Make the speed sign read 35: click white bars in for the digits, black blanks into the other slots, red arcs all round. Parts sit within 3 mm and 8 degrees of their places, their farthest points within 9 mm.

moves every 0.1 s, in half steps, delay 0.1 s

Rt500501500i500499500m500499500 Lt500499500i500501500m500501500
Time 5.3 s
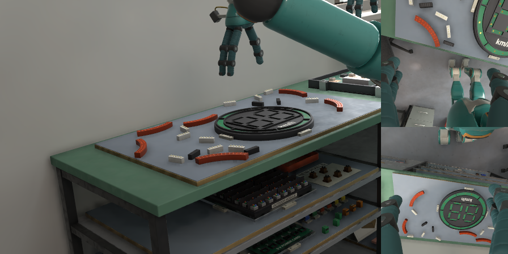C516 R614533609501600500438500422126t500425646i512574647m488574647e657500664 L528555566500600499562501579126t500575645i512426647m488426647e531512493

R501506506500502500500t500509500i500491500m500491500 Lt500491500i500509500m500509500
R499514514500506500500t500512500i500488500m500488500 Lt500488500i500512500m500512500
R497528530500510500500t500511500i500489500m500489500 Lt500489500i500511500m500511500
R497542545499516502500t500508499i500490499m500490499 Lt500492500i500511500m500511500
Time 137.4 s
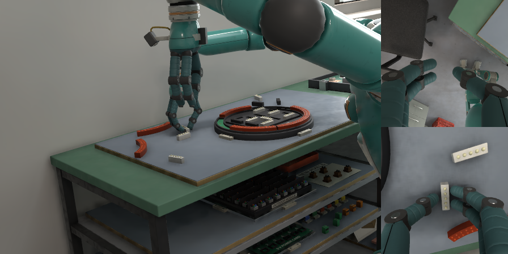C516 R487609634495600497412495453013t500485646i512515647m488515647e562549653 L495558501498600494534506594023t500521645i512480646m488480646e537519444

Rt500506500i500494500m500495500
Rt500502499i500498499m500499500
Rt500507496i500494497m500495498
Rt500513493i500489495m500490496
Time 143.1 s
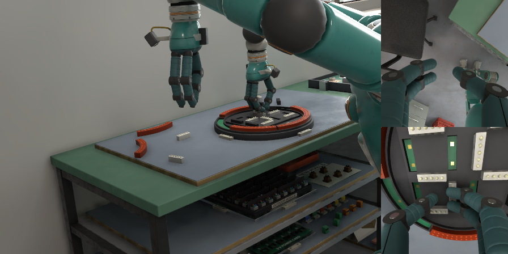C516 R548602643506600506423508436013t500481645i512511644m488511644e605539683 L496558500498600495534506594023t500521645i512480646m488480646e537520444

Ri500513506m500512506
R506520505t500499500i500516506m500515506
R506498505i500517506m500516506
R504484518i500517505m500516505e507488500
R502478538500496500500i500514504m500513504e526484505
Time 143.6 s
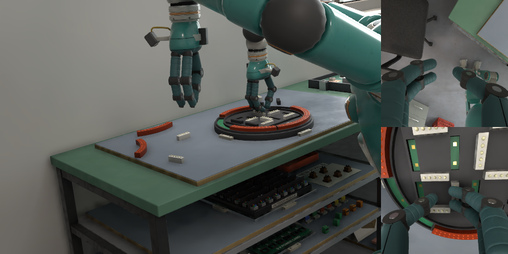C516 R549601644508600506423510436021t500480646i512518648m488518648e606538683 L495558501498600494534506594023t500521645i512480646m488480646e537519444

R503480567496494505500i500507501m500507501e548486508
R505488591495492506500i500494498m500495498
R504494605494490508500i500490497m500491497
R504502610494488508500i500491497m500492497
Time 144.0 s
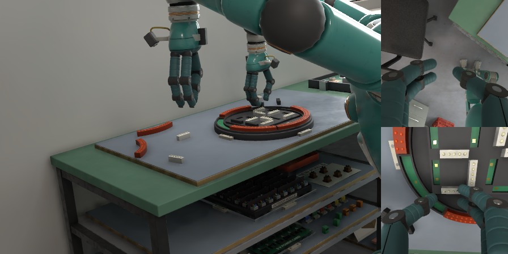C516 R549597660504600503426505432028t500480646i512525649m488525649e618536685 L495557501498600495534506594023t500521645i512480646m488480646e537519444

R507506609494490508500m500495498
R505510608494490508500
R503514597495490506500
R503516580496492505500
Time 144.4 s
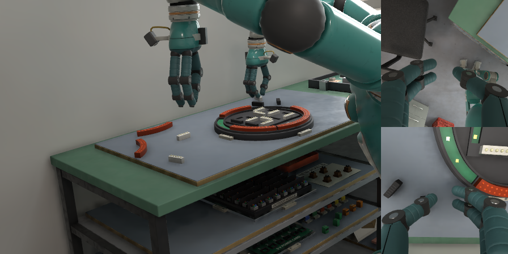C516 R550599683499600498432497427021t500480646i512519647m488519647e625537686 L495557501498600495534506594023t500521645i512480646m488480646e537519444

R503516557498494503500
R502516534498496503500
R499514514
hold
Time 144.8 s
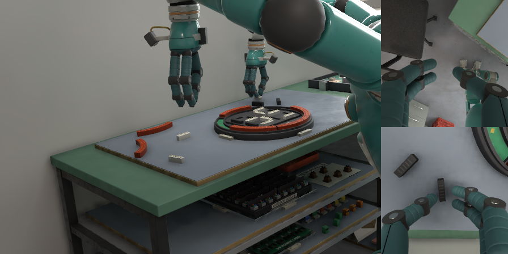C516 R550602694496600495435494424021t500480646i512519647m488519647e626538686 L495557501498600495534506594023t500521645i512480646m488480646e537519444

hold
hold
hold
R502514501500498500500
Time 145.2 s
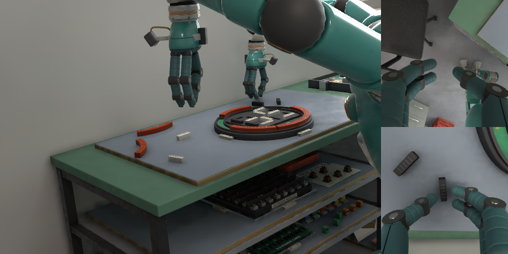C516 R550603694496600495435494424021t500480646i512519647m488519647e626538686 L495557501498600494534506594023t500521645i512480646m488480646e537519444

R504528501500496500500
R503532500
R503528500
R500516500
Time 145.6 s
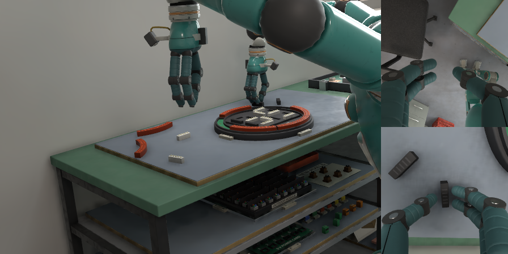C516 R551609694496600495436494423021t500480646i512519647m488519647e626539687 L495558501498600494534506594023t500521645i512480646m488480646e537519444

R500506500
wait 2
Rt500504500i500496500m500496500
Rt500505500i500495500m500495500
Rt500505500i500495500m500495500
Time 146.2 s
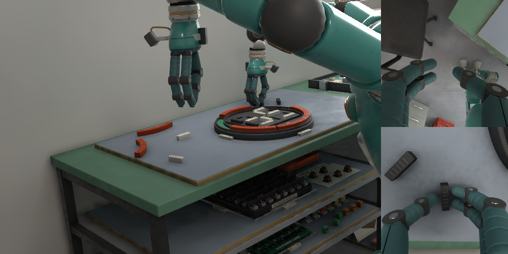C516 R551610694496600495436494423018t500482646i512517647m488517647e626539687 L495558501498600494534506594023t500521645i512480646m488480646e537519444

Rt500505500i500495500m500495500
Rt500505500i500495500m500495500
Rt500503500i500495500m500495500
Rt500504498i500497498m500497498
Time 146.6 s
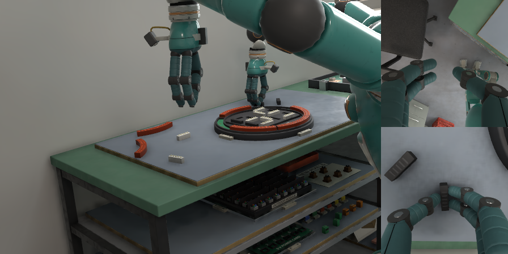C516 R551610694496600495436494423009t500487646i512513647m488513647e626539687 L495558501498600494534506594023t500521645i512480646m488480646e537519444

Rt500510495i500493496m500493496
Rt500516492i500489494m500489494
Ri500488495m500488495
R500498500
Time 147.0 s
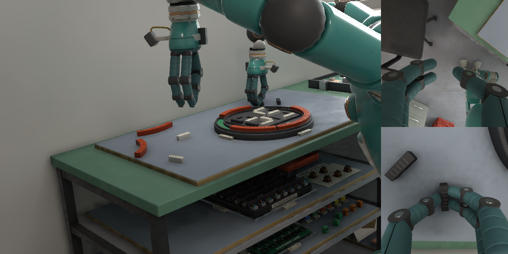C516 R551610694496600495436494423007t500488645i512512646m488512646e626539687 L495558501498600494534506594023t500521645i512480646m488480646e537519444

R501490498
R501480496
R502468484
R505458469500502500500
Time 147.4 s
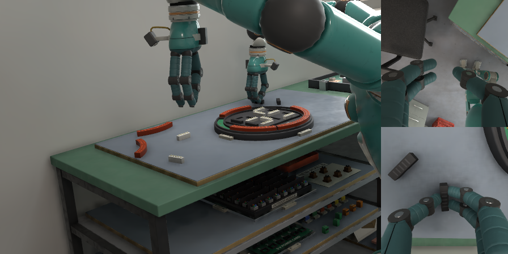C516 R551606693496600495436494423007t500488645i512512646m488512646e627538686 L495558501498600494534506594023t500521645i512480646m488480646e537519444

R507454443500508500500
R511462421500512500500
R513474408500512500500
R514486403498512499500
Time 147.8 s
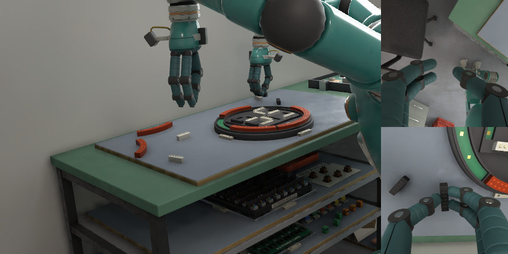C516 R553598677495600496431494428007t500488645i512512646m488512646e630535686 L495558501498600494534506594023t500521645i512480646m488480646e537519444

R514496403498512499500e497492498
R513504405498510499500e490490497
R511508418498510499500
R509512437498508499500
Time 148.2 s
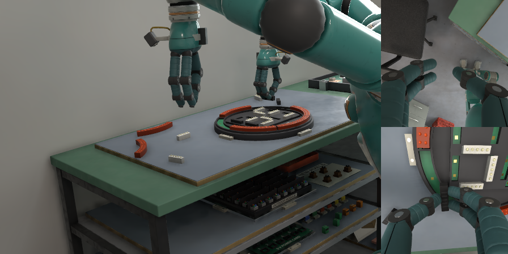C516 R556598659496600496426494433007t500488645i512512646m488512646e629534686 L495558501498600494534506594023t500521645i512480646m488480646e537519444

R505514459500506500500
R503512475
R501508488
hold
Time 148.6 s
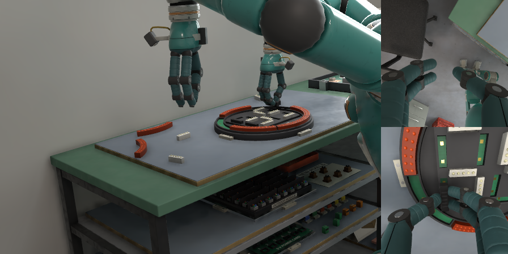C516 R557600651495600497423494436007t500488645i512512646m488512646e626534686 L495557501498600494534506594023t500521645i512480646m488480646e537519444

R500500500498500499500
hold
hold
R500510500501500498500
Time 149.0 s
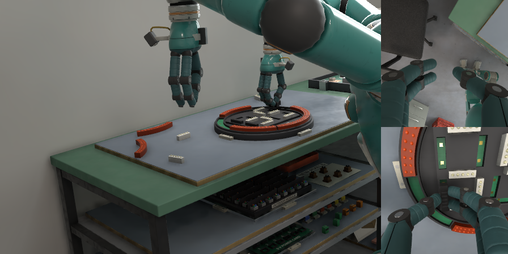C516 R557600651496600496423494436007t500488645i512512646m488512646e626534686 L495558501498600494534506594023t500521645i512480646m488480646e537519444

R498518499
R498520499501500498500
R500514500
R500510500
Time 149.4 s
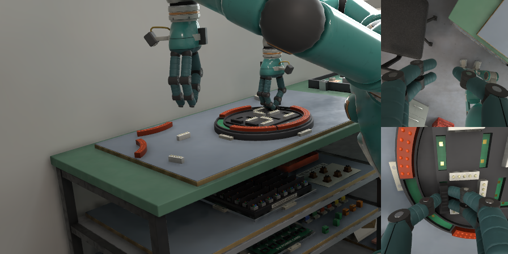C516 R557604651497600497423496436007t500488645i512512646m488512646e625535686 L495558501498600494534506594023t500521645i512480646m488480646e537519444

R500506500
hold
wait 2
Rt500508497i500494498m500494498
Rt500501500i500499500m500499500
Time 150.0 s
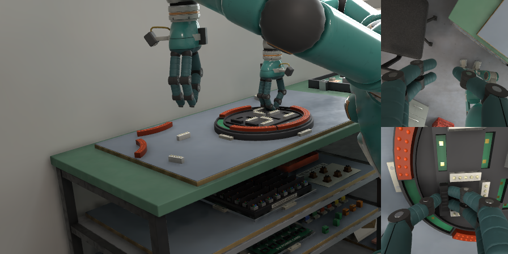C516 R557605651497600497423496436007t500488645i512512646m488512646e625536686 L495558501498600494534506594023t500521645i512480646m488480646e537519444

Rt500498500i500501500m500501500
Rt500497500i500503500m500503500
R500500500t500497500i500504500m500504500
Rt500498500
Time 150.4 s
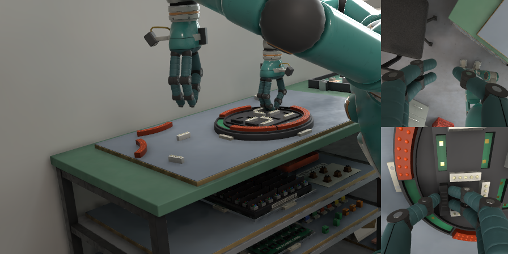C516 R557604651497600497423496436012t500485645i512514646m488514646e625536686 L495558501498600494534506594023t500521645i512480646m488480646e537519444

Rt500498500
hold
R500494500502500497500i500501500m500501500
R500482500505500494500t500499500
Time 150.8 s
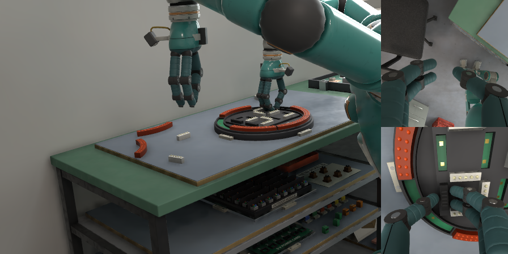C516 R557604651498600498423497436017t500483646i512516646m488516646e624536686 L495558501498600494534506594023t500521645i512480646m488480646e537519444

R503476502507500490500
R511480508511500488500
R516490512511500488500
R513502509509500492500
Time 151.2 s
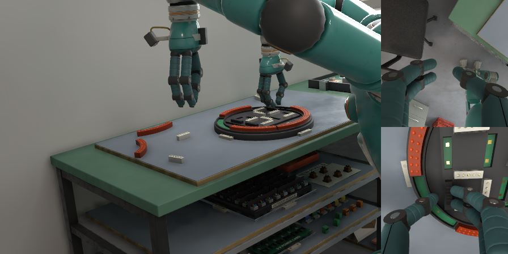C516 R559600652505600504423507436018t500482646i512517646m488517646e621535685 L495558501498600494534506594023t500521645i512480646m488480646e537519444

R508510506
R503514502502500497500
R502516501
R500522500
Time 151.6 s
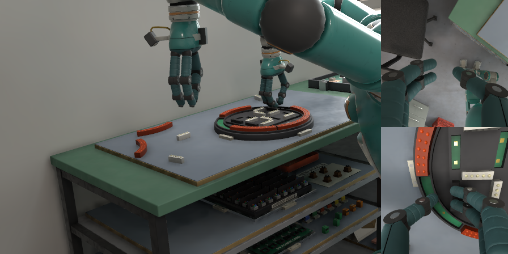C516 R560602653508599507424510436017t500482646i512516646m488516646e620536686 L495557501498600495534506594023t500521645i512480646m488480646e537519444

R502528501i500502501m500502501
R503534502
R506536505500500497500i500506504m500506504
Ri500508505m500508505
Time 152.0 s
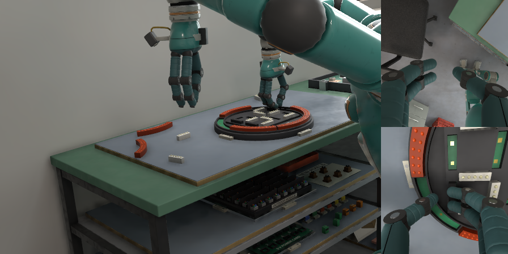C516 R559603652506600506424508436012t500482646i512511643m488511643e620536686 L496558500498600495534506594023t500521645i512480646m488480646e537519444

Ri500510506m500510506
R507532508i500511507m500511507
Ri500512507m500513507
R507520508t500499500i500515507m500515507
R508500509i500517507m500517507
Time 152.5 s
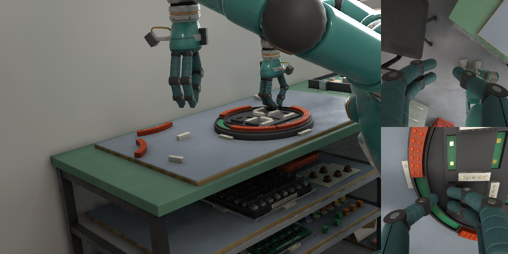C516 R560603652506600506424508436013t500482646i512512644m488512644e621536686 L496558500498600495534506594023t500521645i512480646m488480646e537519444

R505486521501504496500t500499500i500517506m500517506
R498480540500506500500i500514504m500514504
R493480567498510503500i500505501m500505501
R492486591496514505500i500493497m500493497
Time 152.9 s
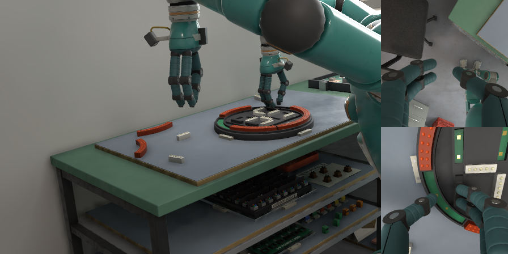C516 R560599659507600505422509439031t500481646i512529651m488528651e625535686 L495558501498600495534506594023t500521645i512480646m488480646e537519444

R492494606495516506500i500490496m500490496
R489498609495518506500
R489500609497518508500
R490502607497516508500
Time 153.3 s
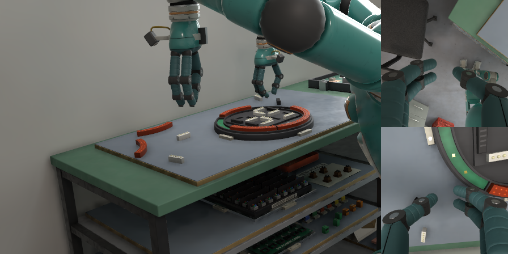C516 R557598681503600501414503449022t500481646i512520647m488520647e630535686 L495557501498600495534506594023t500521645i512480646m488480646e537519444

R490506607497516508500i500499500
R489512606498518509500
R490514597500516507500e482504501
R492514578498512506500
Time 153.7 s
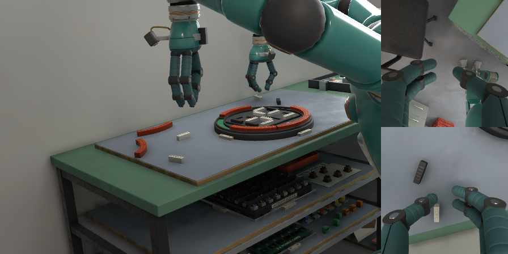C516 R555600705498600498408497460021t500481646i512519647m488519647e628537686 L495557501498600495534506594023t500521645i512480646m488480646e537519444

R493514557499510504500
R497518535500508503500
R498512516
R501506506
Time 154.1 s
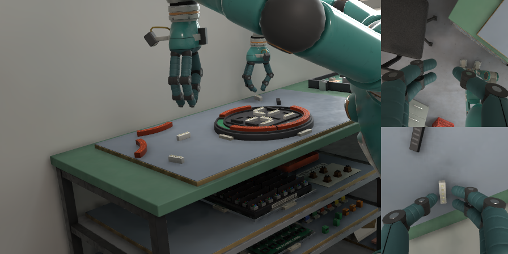C516 R554603715495600498406494466021t500481646i512519647m488519647e625538686 L495558501498600494534506594023t500521645i512480646m488480646e537519444

hold
R500500500
hold
R500506500
R502520501500498500500
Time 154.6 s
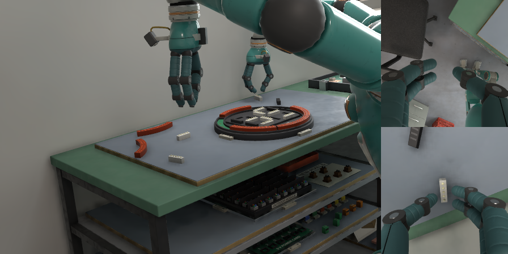C516 R554603716495600498406494466021t500481646i512519647m488519647e625538686 L495557501498600494534506594023t500521645i512480646m488480646e537519444

R502530501
R503530500
R501522498
R500510500
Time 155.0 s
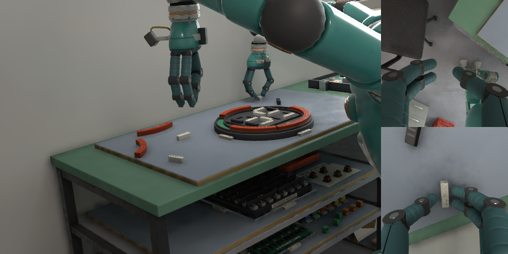C516 R555609716495600498406494465021t500481646i512519647m488519647e625540687 L495558501498600494534506594023t500521645i512480646m488480646e537519444

hold
hold
hold
Rt500505500i500495500m500495500
hold
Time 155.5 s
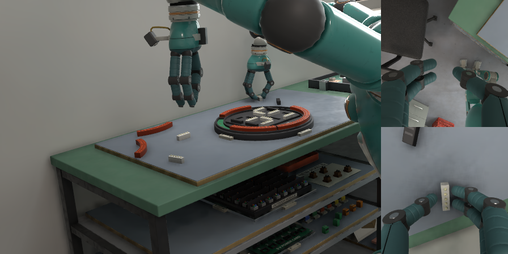C516 R554609716495600498406494466021t500481646i512518647m488519647e625540687 L495558501498600494534506594023t500521645i512480646m488480646e537519444

Rt500505500i500495500m500495500
Rt500505500i500494500m500494500
Rt500505500i500494500m500494500
Rt500501500i500499500m500499500
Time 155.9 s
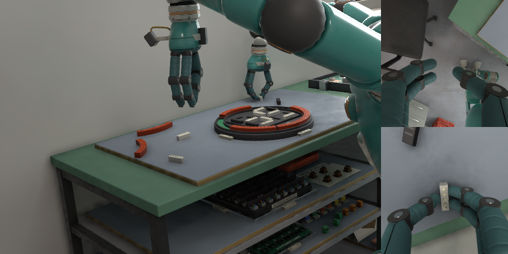C516 R554609716495600498406494466009t500487646i512512648m488513648e625540687 L495558501498600494534506594023t500521645i512480646m488480646e537519444

Rt500507497i500495498m500495498
Rt500513493i500491495m500491495
Rt500517492i500487494m500487494
hold
R501496498i500487495
R500486497
